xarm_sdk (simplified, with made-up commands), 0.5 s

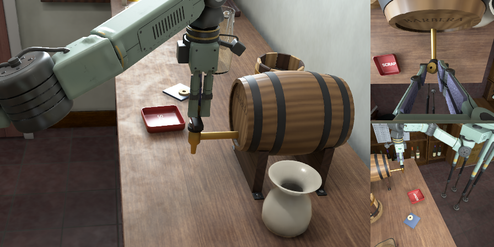R 790 -146 179, 2 0 -100, -31 -95 -1, 25. Camera 387 -866 637, 39 76 -52, 90 -43 6
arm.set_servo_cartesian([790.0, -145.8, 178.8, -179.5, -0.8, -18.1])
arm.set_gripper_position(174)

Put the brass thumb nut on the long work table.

arm.set_servo_cartesian([786.0, -150.3, 183.6, -180.1, 0.2, -16.6])
arm.set_gripper_position(133)
